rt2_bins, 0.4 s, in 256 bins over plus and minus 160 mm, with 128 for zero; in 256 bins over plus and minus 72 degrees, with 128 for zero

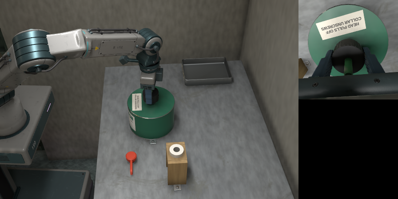R 595 62 146, 0 0 -100, 7 100 0, 55. Camera 686 -873 993, -7 73 -68, 100 7 -3

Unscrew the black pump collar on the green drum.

0 128 127 128 128 128 129 96
